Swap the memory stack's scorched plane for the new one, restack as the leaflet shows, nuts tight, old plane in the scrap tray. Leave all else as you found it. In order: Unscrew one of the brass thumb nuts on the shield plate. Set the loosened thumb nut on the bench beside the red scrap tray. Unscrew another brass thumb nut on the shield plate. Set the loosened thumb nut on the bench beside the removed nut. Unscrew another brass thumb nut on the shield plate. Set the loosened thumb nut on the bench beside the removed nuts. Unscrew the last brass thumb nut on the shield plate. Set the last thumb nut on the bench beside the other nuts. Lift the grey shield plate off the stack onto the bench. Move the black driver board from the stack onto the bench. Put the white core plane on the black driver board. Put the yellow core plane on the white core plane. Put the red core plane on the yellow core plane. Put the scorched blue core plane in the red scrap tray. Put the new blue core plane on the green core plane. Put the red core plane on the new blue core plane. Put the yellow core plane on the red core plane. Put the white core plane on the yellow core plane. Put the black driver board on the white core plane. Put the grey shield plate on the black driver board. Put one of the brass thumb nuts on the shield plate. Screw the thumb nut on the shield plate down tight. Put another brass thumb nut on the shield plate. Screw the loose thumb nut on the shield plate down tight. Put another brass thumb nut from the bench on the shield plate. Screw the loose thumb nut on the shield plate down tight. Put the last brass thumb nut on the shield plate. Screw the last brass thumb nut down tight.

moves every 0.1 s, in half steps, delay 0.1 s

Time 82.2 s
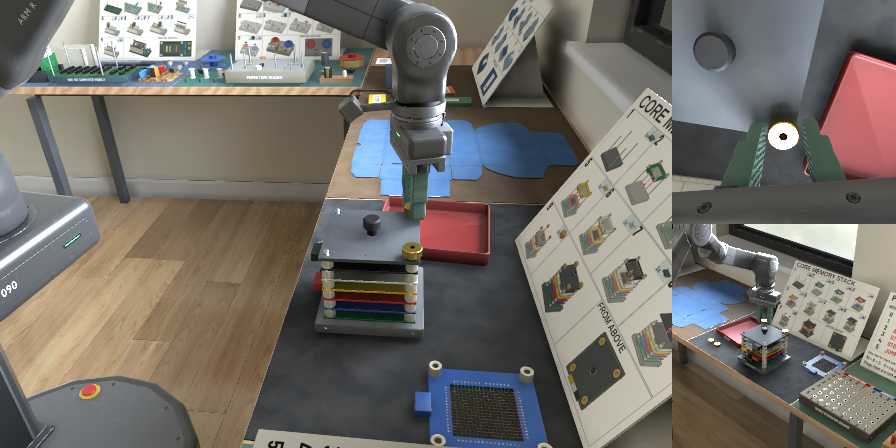C530 R521592421500600500497500600031e443485433

R498498498500618500500
R498498500500616500500
R498498500500616500500
R498498498500618498500
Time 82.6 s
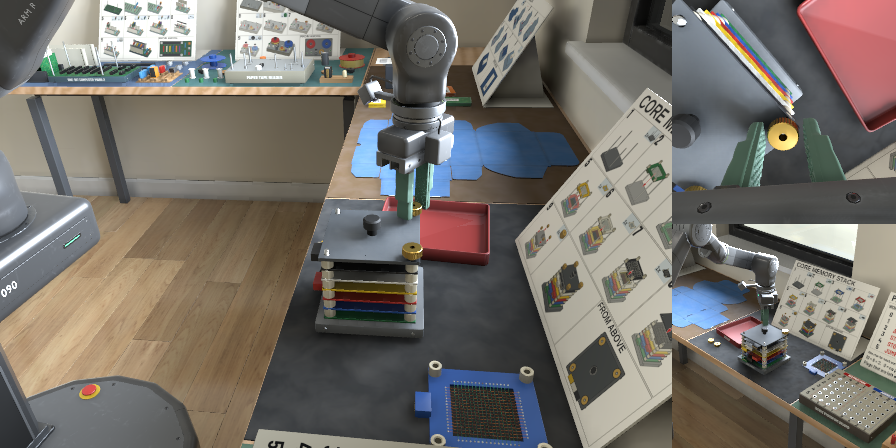C530 R521592421499600500583500556031e443485433

R498498498500618498500
R498498500500618500500
R498498500500618500500
R498498498500618500500
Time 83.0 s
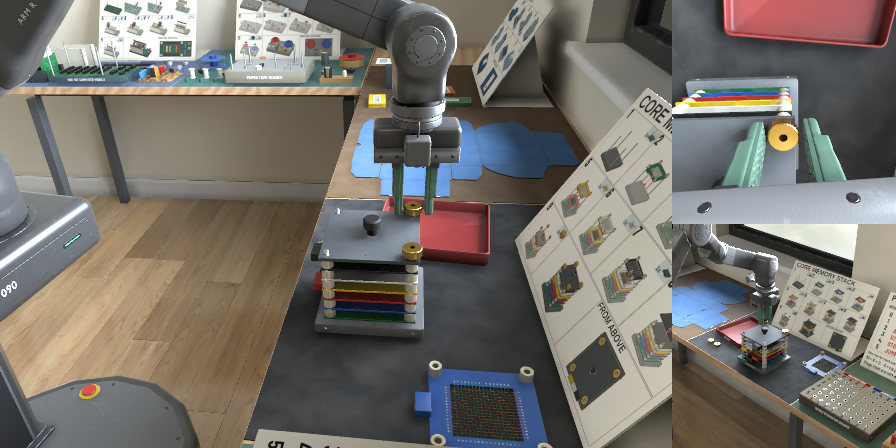C530 R521592421500600500598500481031e443485433

R498498498500610500483
R498498498500570500500
R498498500500518498500
R498498500500456498500
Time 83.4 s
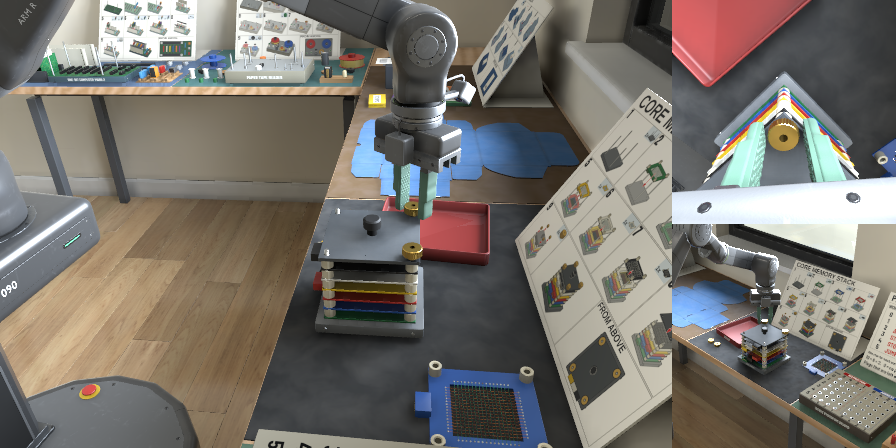C530 R521592421500600500568500426031e443485433

R498498500500406500500
R500498498500386500500
R500498498500382500500
R500498498500382500500
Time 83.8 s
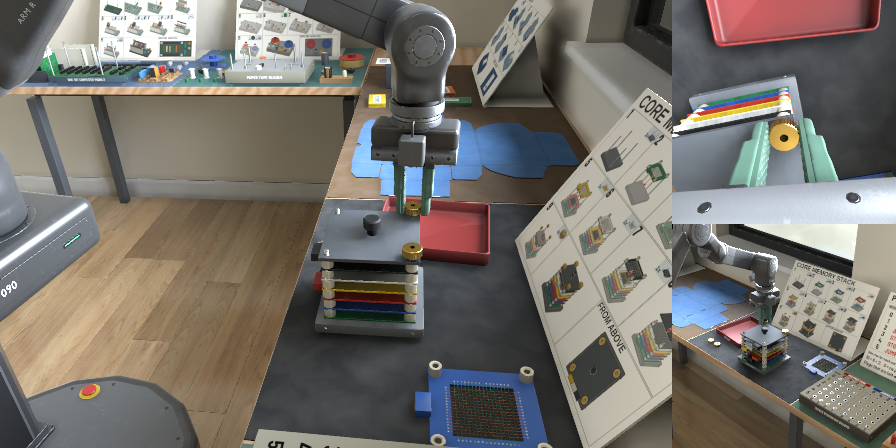C530 R521592421500600500600500497023e443485433

R500498498500382500500
R500498498500382500500
R500498500500380500500
R500498500500380500500
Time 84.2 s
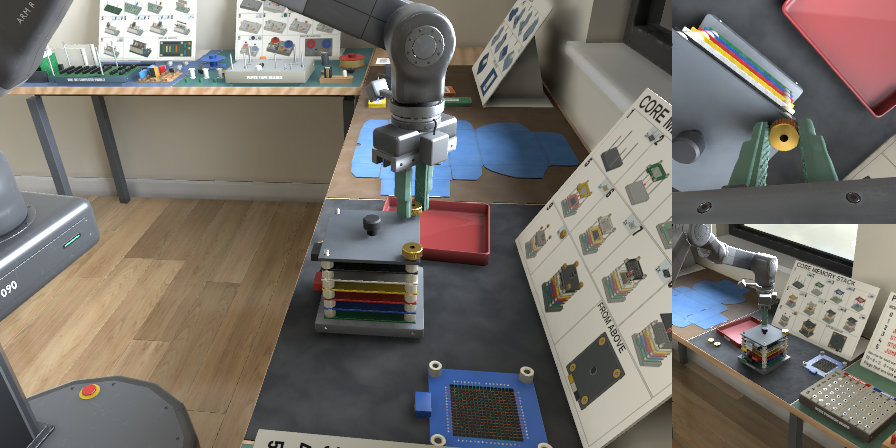C530 R520592421500600500564500576023e442484433

R500498500500382500500
R500498500500382500500
R500498500500382500500
R500498500500382500500
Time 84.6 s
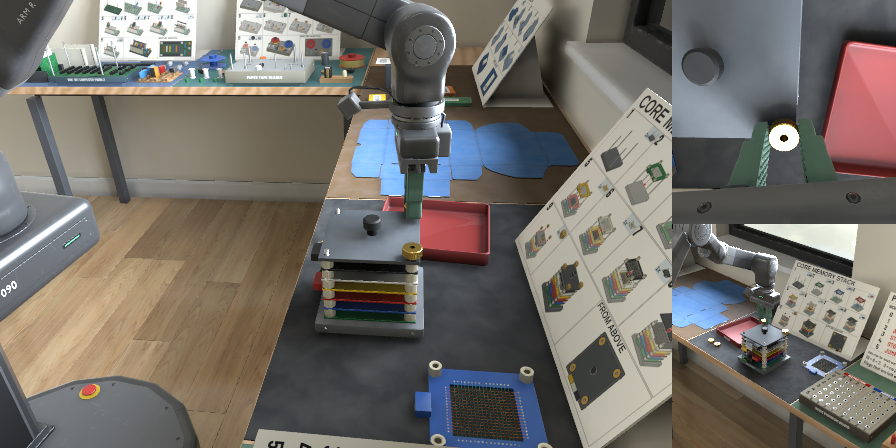C530 R520592421500600500481500598023e443485433

R500498500500382500500
R500498500500380500500
R500498500502380500500
R500498500502382500500
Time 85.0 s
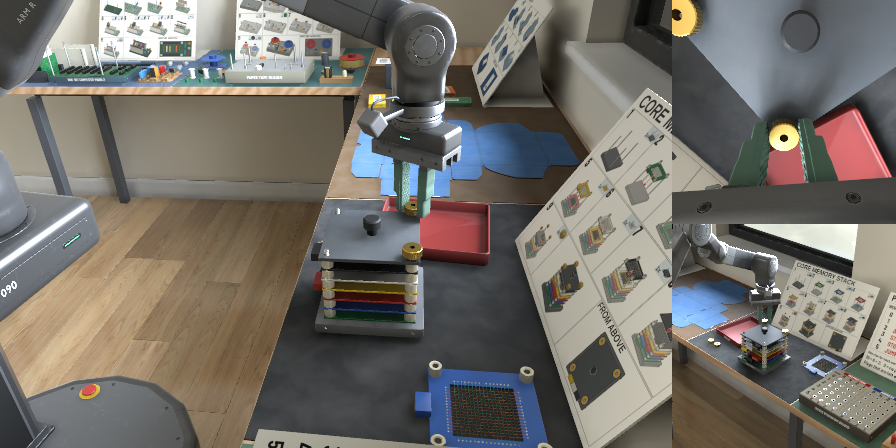C530 R521592421500600500417500555023e443485433

R500498500500382500500
R500498500500382500500
R500498500500382500500
R500498500500382500500
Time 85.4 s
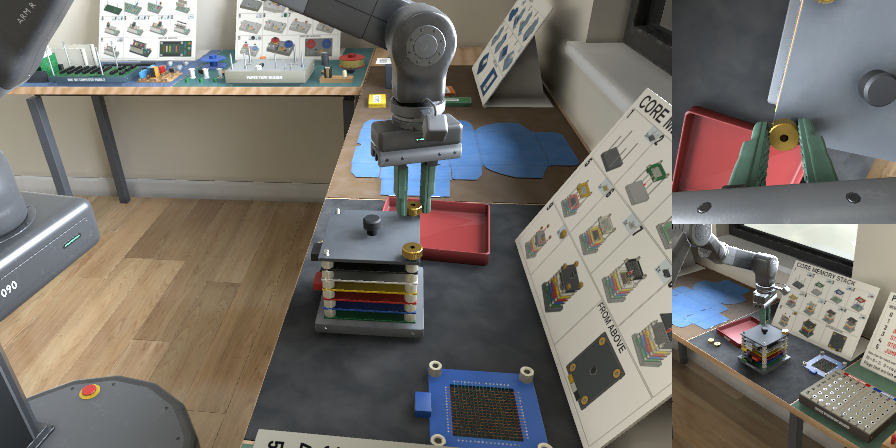C530 R521592421500600500409500459023e443485433

R498498500500380500500
R498498500500380500500
R498498500500390500500
R498498500500432500500
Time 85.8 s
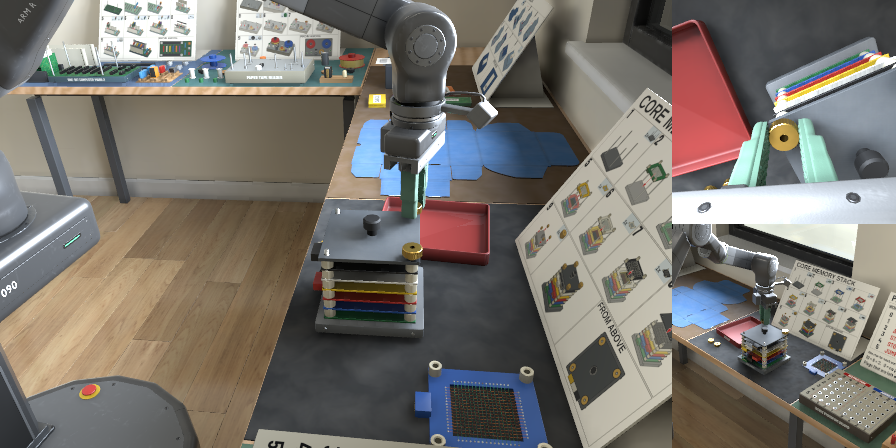C530 R521592421500600500464500407023e443485433

R498498500500476500500
hold
hold
R498498500500502500510
R498498500500512500508
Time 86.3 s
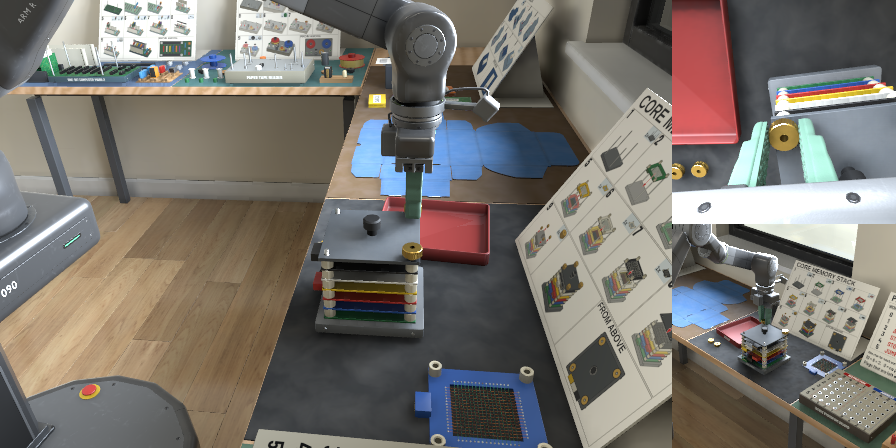C530 R521592421500600499483499401023e442484433

R498498500500552500500
R498498500500594500500
R498498498500614500500
R498498498500618500500
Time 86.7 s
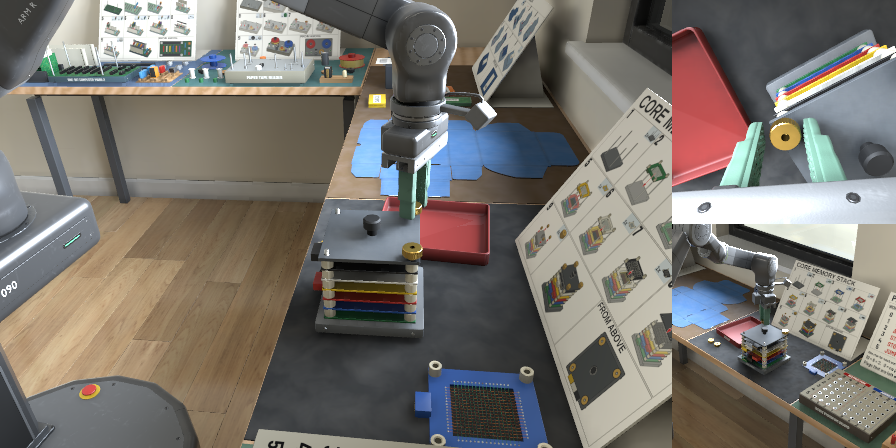C530 R521592421500600500439499421031e443485433

R498498498500618500500
R498498500500618500500
R498498500500618500500
R498498498500618500500
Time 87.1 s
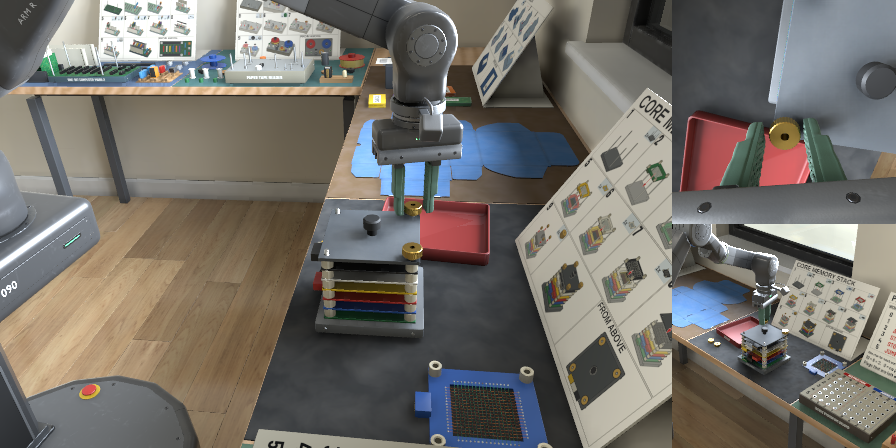C530 R521592421500600500400500510031e443485433

R498498498500618500500
R498498498500618500500
R498498500500616500500
R498498500500616500500
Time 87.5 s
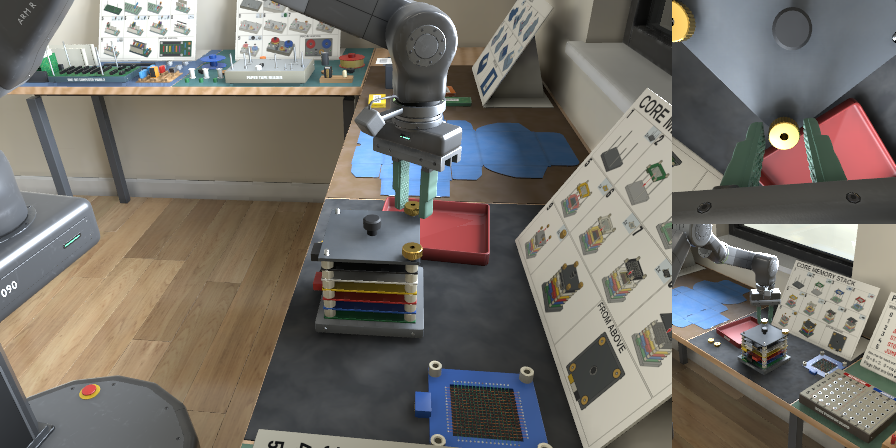C530 R521592421500600500445500583031e443485433

R498498498500618500500
R498498498500618500500
R498498498500618500500
R498498500500618500500
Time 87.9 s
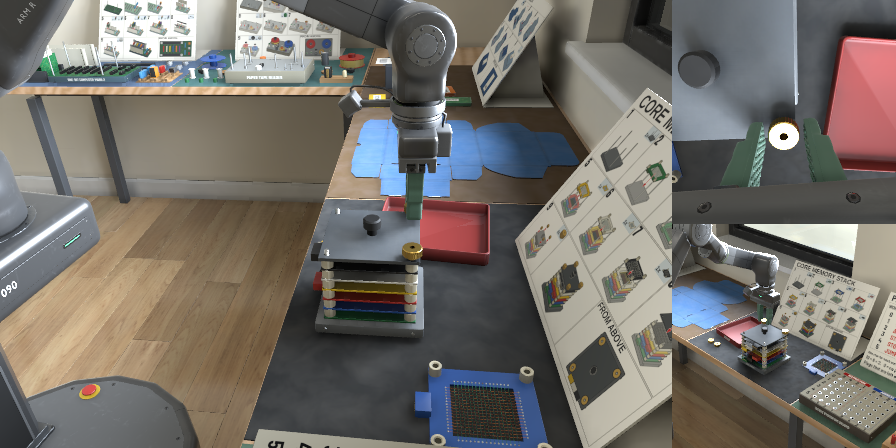C530 R521592421500600500519500598031e442484433

R498498500500618500500
R498498498500618500500
R498500498500616500500
R498500498500616500500
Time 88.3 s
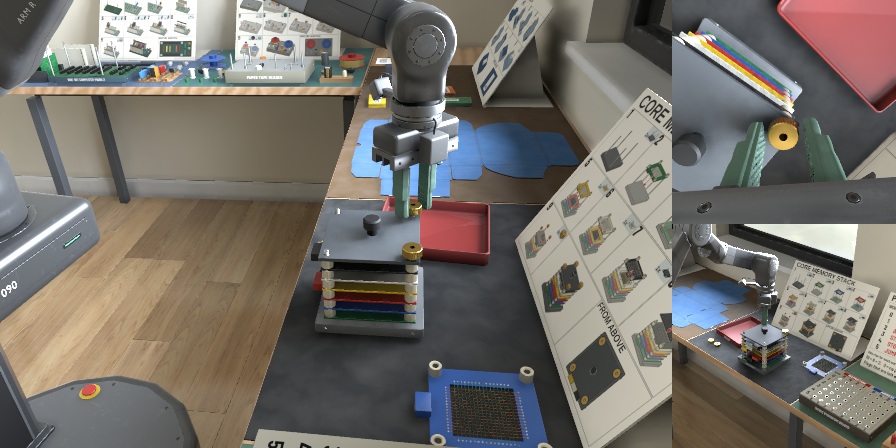C530 R521592421500600500593500536031e442484433

R498498500500618500500
R500498500500618500500
R500498500500618500500
R498498498500610500483
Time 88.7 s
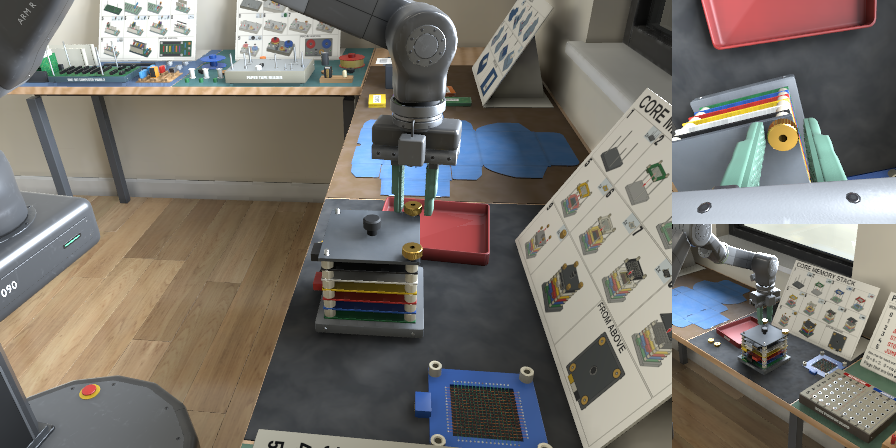C530 R521592421500600500587500450031e443485433

R498498498500570500500
R498498498500520500500
R498498500500456498500
R498498500500406498500
